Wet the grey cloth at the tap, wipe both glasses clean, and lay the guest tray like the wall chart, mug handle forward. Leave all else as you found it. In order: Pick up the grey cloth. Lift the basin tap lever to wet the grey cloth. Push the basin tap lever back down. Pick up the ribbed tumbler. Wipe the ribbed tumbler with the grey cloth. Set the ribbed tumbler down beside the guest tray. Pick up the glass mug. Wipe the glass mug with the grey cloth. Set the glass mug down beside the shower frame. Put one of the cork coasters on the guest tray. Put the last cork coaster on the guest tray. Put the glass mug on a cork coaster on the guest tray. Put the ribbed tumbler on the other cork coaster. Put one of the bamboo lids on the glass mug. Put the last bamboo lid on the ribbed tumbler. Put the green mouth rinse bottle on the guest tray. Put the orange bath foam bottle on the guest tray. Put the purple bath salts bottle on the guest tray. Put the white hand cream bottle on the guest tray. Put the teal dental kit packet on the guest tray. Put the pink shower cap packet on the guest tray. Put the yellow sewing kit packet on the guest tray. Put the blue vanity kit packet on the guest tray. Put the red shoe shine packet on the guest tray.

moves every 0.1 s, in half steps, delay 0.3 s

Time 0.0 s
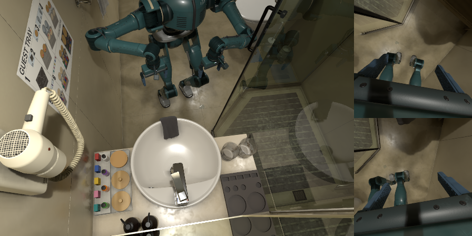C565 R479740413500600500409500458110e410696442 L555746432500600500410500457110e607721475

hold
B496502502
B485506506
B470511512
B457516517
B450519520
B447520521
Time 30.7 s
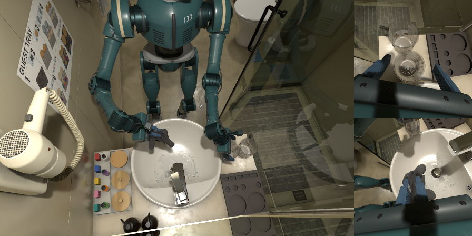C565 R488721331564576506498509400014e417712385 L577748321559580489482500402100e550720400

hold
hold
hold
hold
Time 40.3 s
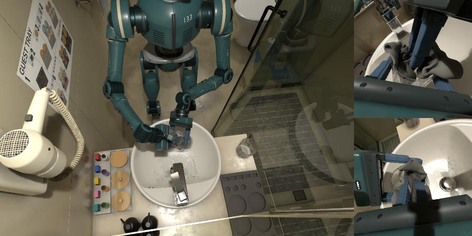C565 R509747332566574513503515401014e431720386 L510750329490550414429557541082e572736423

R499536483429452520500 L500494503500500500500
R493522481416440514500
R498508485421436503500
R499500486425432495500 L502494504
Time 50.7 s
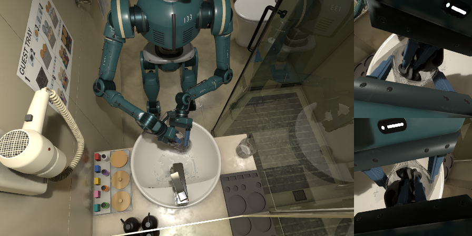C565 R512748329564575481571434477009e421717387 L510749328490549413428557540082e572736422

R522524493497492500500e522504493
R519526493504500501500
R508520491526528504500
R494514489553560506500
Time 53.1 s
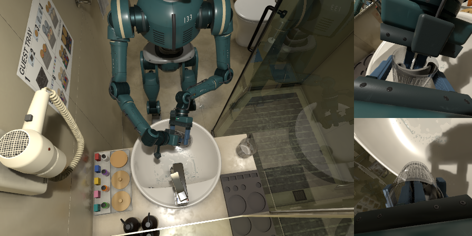C565 R517753335570569519432556547007e438721387 L510749330490550414429557541082e572736423

R506494481582584503500
R501496480580588509500
R497500482579588513500
R495500482576586513500
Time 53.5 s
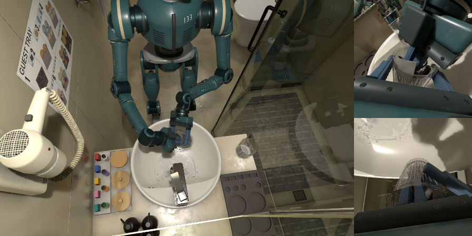C565 R518752332579561510480510598008e438726391 L511749329491549414429557541082e572736422

R491490486552560508500
R485474490520530501500
R481462491501514498500
R482460493493506496500
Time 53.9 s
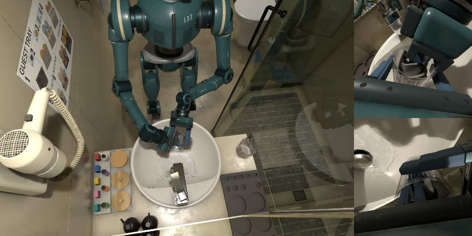C565 R516754329574568498539460583008e439729394 L511749328490549413429558540082e572736422

R494466498468478494500
R509474505438446489500
R516480512423426488500
R515484519417420492500
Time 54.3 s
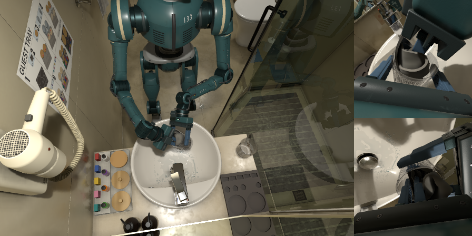C565 R512748328574567493544461581007e436729395 L511748328490549413429557540082e572736422

R511488515441444494500
hold
R507492504494494498500
hold
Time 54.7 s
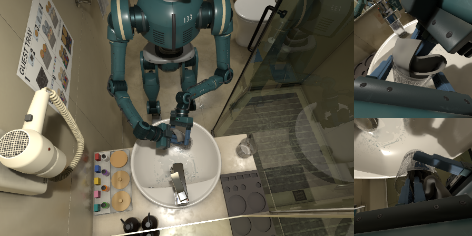C565 R514746331580560499494509599007e433728395 L511748329490549413428557540082e572736423

R507492504496496499500
R506494511472470502500
R504496522442436505500
R502498525427418508500
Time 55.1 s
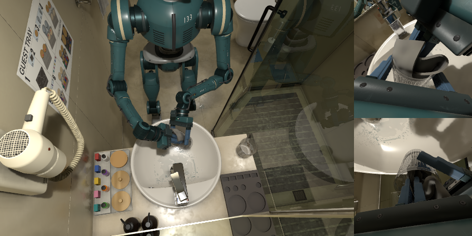C565 R514746331580560500489514598007e433728394 L510748329490549413428557540082e572736423

R498502527424410508500
R495508524427408511500
R490512521429408512500
R487514512429406512500
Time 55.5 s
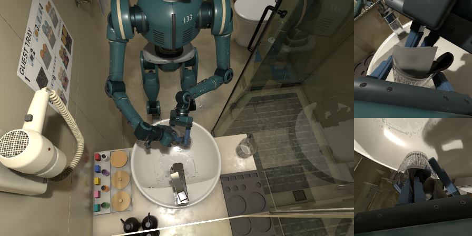C565 R513746334575566509448549570007e432725391 L510749330490549414428557541082e572736423

R483514507429406512500
R484514500428406509500
R484512494428406504500
R485510490428406501500e481480489
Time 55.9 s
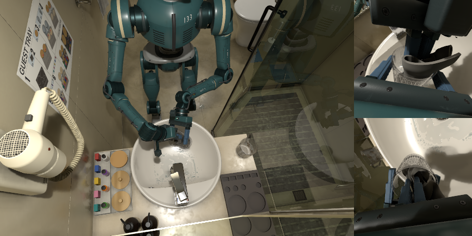C565 R511748336560578517422562492007e431719385 L509749330489550414429557541082e572737423

R488508487428406498500e478482492
R490506484428408498500
R492506482426410499500
R496504480423412500500
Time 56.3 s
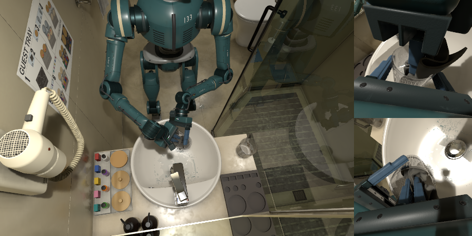C565 R509749334550586511454536419007e430714382 L509750329490550414429557541082e572737423

R497500479421414500500
R499496480418416500500
R501494480416416499500
R504490483418414497500
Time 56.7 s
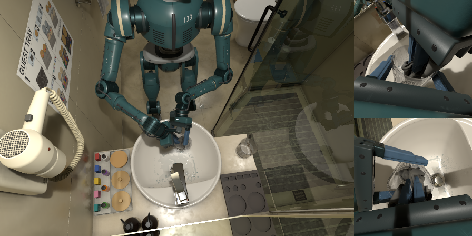C565 R509750331550587497518486403007e426712382 L510749329490550414429557541082e572736422

R509488487418414497500
R511486491420416497500
R511486496425418495500
R502490494466464497500
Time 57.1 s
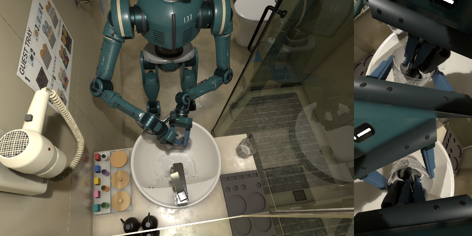C565 R510748329559579483566441454006e419712384 L510749328490549414428557541082e572736422

R491498492518530500500
R484500491551570505500
R480502493563582504500
R480504499565584504500
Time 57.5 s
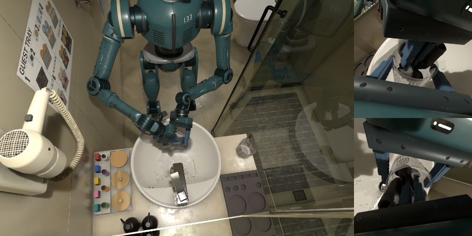C565 R512747329568571483573431501006e416712385 L510749328490549414428557540082e572736422

R479506503567586503500
R481504507568586501500
R482502511568586501500
R485494511565570493500
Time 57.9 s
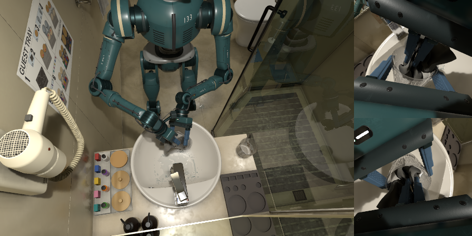C565 R509748329554582481555448434006e418712384 L510749329490550414429557541082e572736422

R489482506558548482500
R489472504554534475500
R490466502552528471500
R480456501531516477500
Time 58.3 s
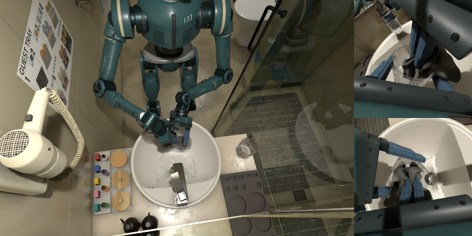C565 R506747331550586493507488401006e422713383 L510749329490550414429557541082e572736422

R460440503504498490500
R448428505489488498500
R445424508490488499500
R461442508496492499500
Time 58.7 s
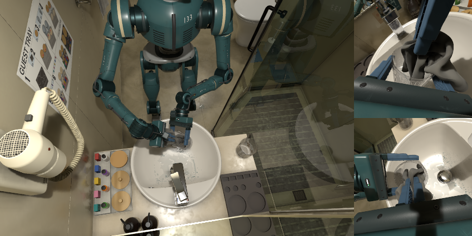C565 R502738331564577507492516402006e422714384 L510749329490550414428557541082e572736423

R483474504
hold
R502500501500500500500
hold
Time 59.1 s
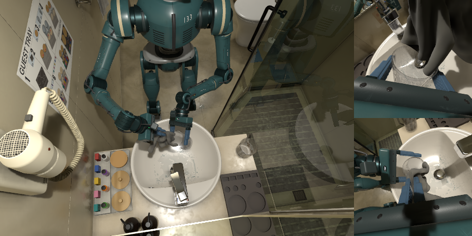C565 R492725332564577507499510400006e413709384 L510749329490550414428557541082e572736423

R500500500
hold
hold
hold
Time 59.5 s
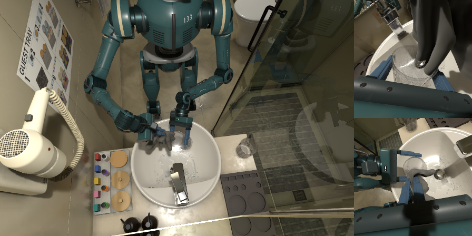C565 R493725333564577507499510400006e413709384 L510749329490550414428557541082e572736423

hold
R483484496
R467472490 L502500501502498501500
R474478490 L507502504508492507500
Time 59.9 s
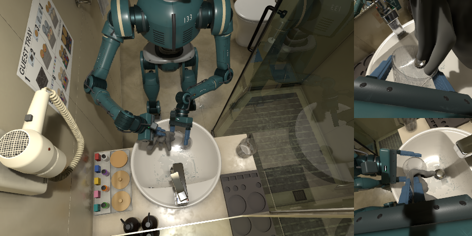C565 R493725332564577507499510400006e413709384 L510749329490550414428556541082e572736423

L514506505516484512500
R500500500 L519508506521480516500e487500494
L520510507524478518500
L520508507524476518500
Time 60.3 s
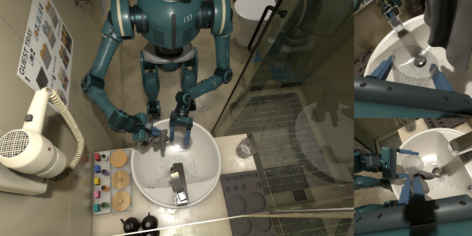C565 R488721331564577507499510400006e411707384 L511750329492553415425552540082e572737423

L519508509524476518500
L519508509522478517500
L519508509522478517500
L519508509525476517500
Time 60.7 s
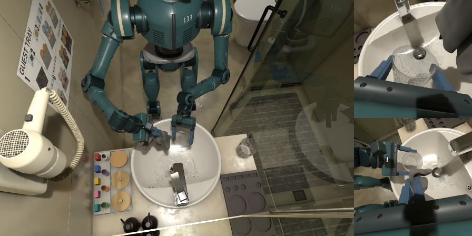C565 R488721331564577507499510400006e411707384 L515752331497566425412535534082e568737422

L519508509525478517500
L518508507522478517500
L516508509522478517500
L516506509522478517500
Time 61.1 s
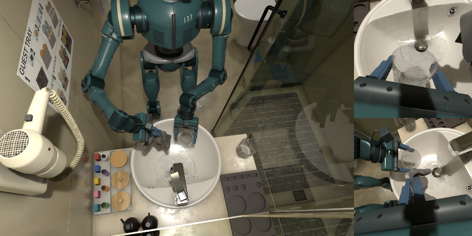C565 R488721331564577507499510400006e411707384 L520754333500579438404517522082e564737421

L515504507519482514500
L509502505512488508500
hold
hold
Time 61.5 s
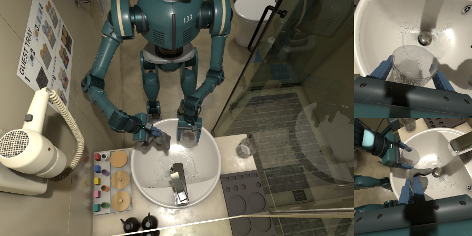C565 R488721331564577507499510400006e411707384 L523755334498588452400502508082e560737420

hold
hold
hold
hold
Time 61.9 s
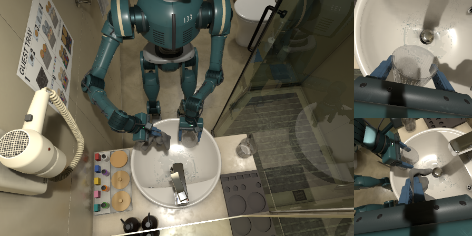C565 R488721331564577507499510400006e411707384 L524756335498589455400500504082e559736419

hold
hold
hold
hold
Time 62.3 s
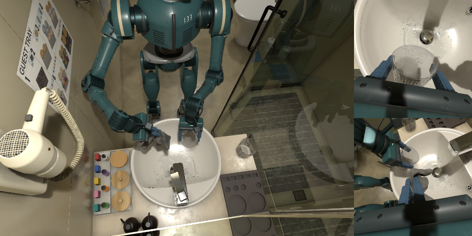C565 R488721331564577507499510400006e411707384 L524756335498589455400500504082e559736419

hold
hold
hold
hold
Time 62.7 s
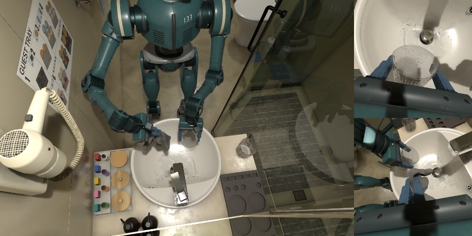C565 R488721331564577507499510400006e411707384 L524756335498589455400500504082e559736419

hold
hold
hold
hold
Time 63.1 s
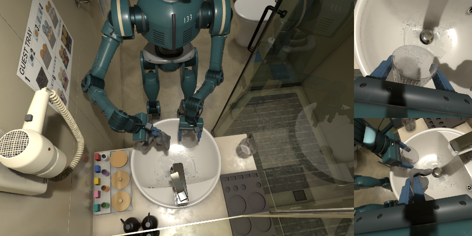C565 R488721331564577507499510400006e411707384 L524756335498589455400500504082e559736419

hold
hold
hold
hold
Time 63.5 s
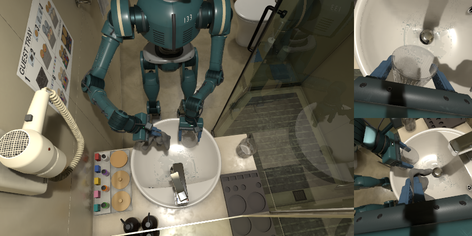C565 R488721331564577507499510400006e411707384 L524756335498589455400500504082e559736419

hold
L515486495493490499500
L531472492483480498500
L539466492477474496500
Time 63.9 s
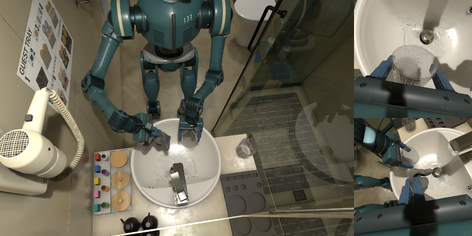C565 R488721331564577507499510400006e411707384 L524756335498589455400500504082e559736419

L542464491478472494500
L542464491478470494500
L543464490478470494500
L543468487478472494500
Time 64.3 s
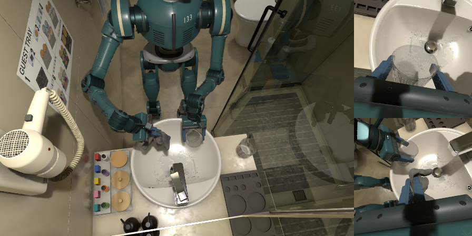C565 R488721331564577507499510400006e411707384 L531750333507583444401502490082e560737421

L544470486481470494500
L547474483482468493500
L547476480484468494500
L548478475485468493500
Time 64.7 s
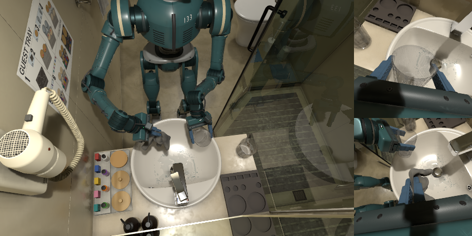C565 R488721331564577507499510400006e411707384 L540743330524572435405503468082e561738422

L549482474487468491500e500486476
L551486472488468492500e500482473
L552488471490466494500e495480469
L552490468492466493500
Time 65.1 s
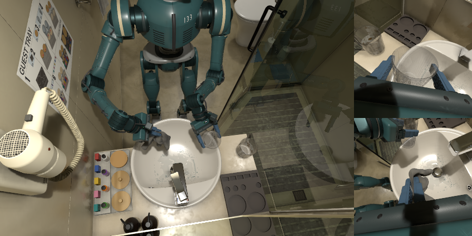C565 R488721331564577507499510400006e411707384 L550738325544563435416503446082e560737420

L552494468494466492500
L552494468494466492500
L552496468491466492500
L553504467491466492500
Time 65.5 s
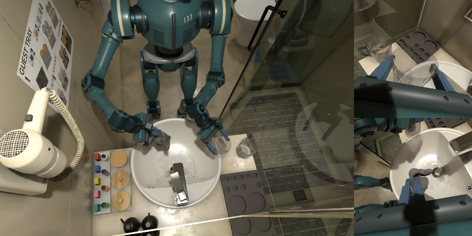C565 R488721331564577507499510400006e411707384 L562736319562555445432502426082e559732413

L556516466494468492500
L552544471495476496500
L544572477497486497500
L530582487498494499500
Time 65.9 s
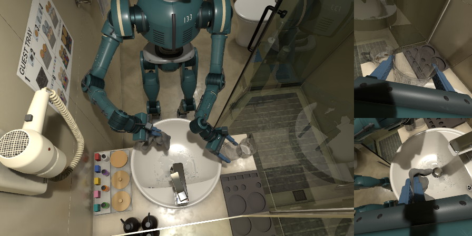C565 R488721331564577507499510400006e411707384 L574737311578548460454501411082e556725404

L515576492500498500500
L505568497
L500560500
L496544502
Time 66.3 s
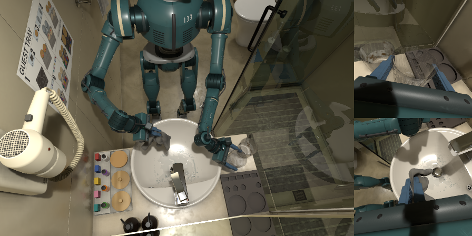C565 R488721331564577507499510400006e411707384 L582751307583545467463500407082e555718398

L492526501
L486514504
L483514507
L488512505
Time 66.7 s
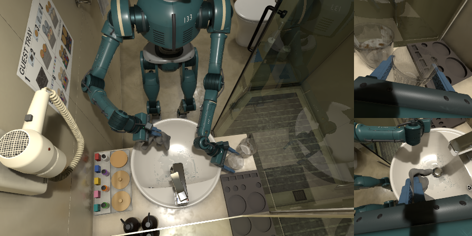C565 R488721331564577507499510400006e411707384 L582762307583545467463500407082e552715395

hold
hold
hold
hold
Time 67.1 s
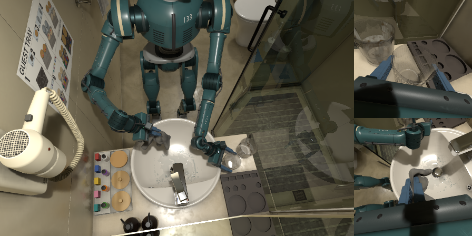C565 R488721331564577507499510400006e411707384 L580763308583545467463501407082e550715395

hold
hold
hold
L502508501499500502513
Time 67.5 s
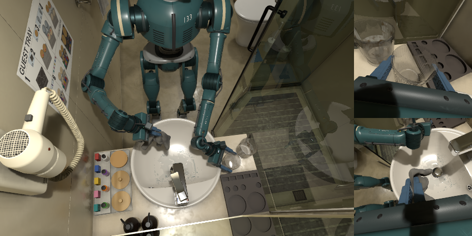C565 R488721331564577507499510400006e411707384 L580763308583545467463501407082e549715395

hold
hold
hold
L500488500
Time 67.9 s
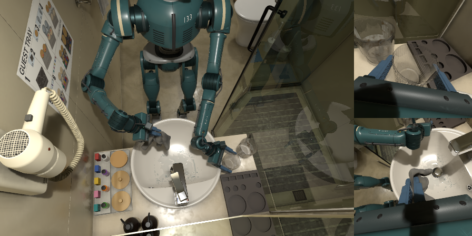C565 R488721331564577507499510400006e411707384 L580764308583545467463500407091e549715395

L500454500
L500428503502502504500
L503420505505506510500
L509434508511510515500
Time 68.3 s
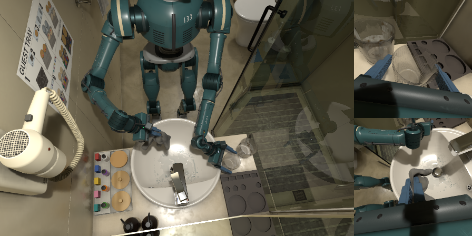C565 R488721331564577507499510400006e411707384 L580762308583545467463500407095e550716396

L511466509514512520500
L512492511516516524500e529512512
L509506511516518527500e529512512
L511506512516518527500
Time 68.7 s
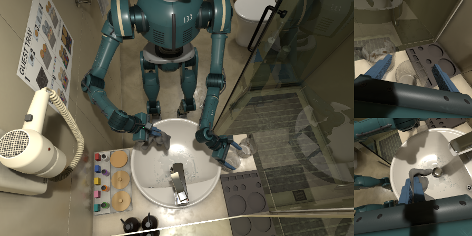C565 R488721331564577507499510400006e411707384 L581747309577554465458501409095e556721400

L509508514517518526500
L514506515516520524500
L517504517514522523500
L521504521511526520500
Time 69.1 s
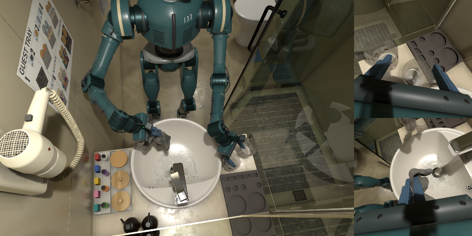C565 R488721331564577507499510400006e411707384 L583748312560572464446503416095e561724403

L526504522508530515500
L530502523503534508500
L533500526499534502500
L536500526496534499500
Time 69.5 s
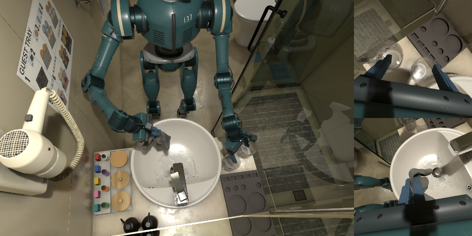C565 R488721331564577507499510400006e411707384 L587749316540584463432501427095e567726406

L536500526493534496500
L534500525491534495500
L533500523491530495500
L527500518494524495500
